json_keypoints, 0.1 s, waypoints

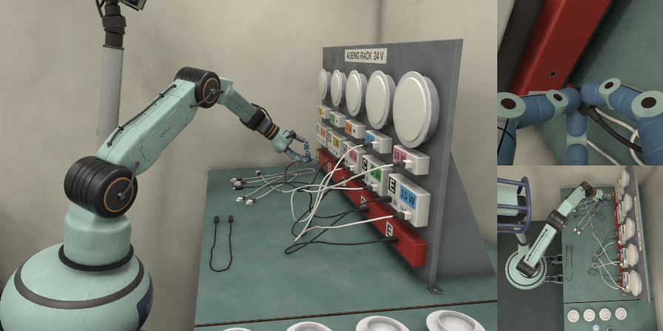R 545 501 869, 77 -4 -64, -64 1 -77, 5, tips 0 -8 142, 11 3 144, -12 3 144. Base. Camera 251 -834 1252, 6 96 -29, 100 -7 -4
{"arm": {"points": [452.3, 505.8, 945.5, 552.8, 500.5, 879.0, 536.7, 500.8, 859.5], "thumb": [0.0, -7.9, 142.1], "index": [11.0, 2.9, 144.1], "middle": [-12.3, 3.1, 144.1]}, "base": [0.0, 0.0, 0.000]}

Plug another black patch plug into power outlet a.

{"arm": {"points": [470.6, 507.4, 942.4, 571.1, 501.2, 876.4, 558.9, 502.2, 860.6], "thumb": [0.0, -0.3, 138.0], "index": [-6.7, -3.7, 133.8], "middle": [6.6, -3.8, 133.1]}, "base": [0.1, 0.3, 0.000]}
